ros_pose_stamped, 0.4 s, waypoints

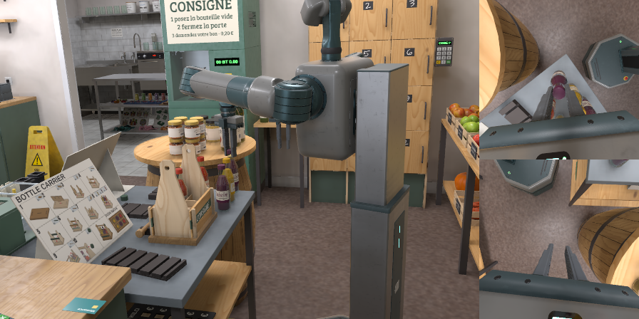R 492 -491 153, 0 0 -100, 98 20 0, 30. L 582 -174 188, 0 0 -100, -98 19 0, 29. Base. Camera -540 1442 724, 53 -80 -28, -84 -54 -5
right_pose: {position: {x: 0.4919, y: -0.4911, z: 0.1533}, orientation: {x: 0.633, y: 0.774, z: -0.001, w: 0.000}}
right_gripper: {position: 0.0299}
left_pose: {position: {x: 0.5818, y: -0.1743, z: 0.1880}, orientation: {x: 0.638, y: -0.770, z: -0.003, w: 0.000}}
left_gripper: {position: 0.0292}
base: {forward: 0.0000, left: 0.0000, turn_left: 0.000}

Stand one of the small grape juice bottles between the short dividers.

right_pose: {position: {x: 0.4912, y: -0.4910, z: 0.1538}, orientation: {x: 0.633, y: 0.774, z: 0.000, w: 0.000}}
left_pose: {position: {x: 0.6104, y: -0.1492, z: 0.3439}, orientation: {x: 0.694, y: -0.720, z: 0.000, w: 0.000}}
left_gripper: {position: 0.0000}
base: {forward: -0.0001, left: 0.0001, turn_left: 0.001}
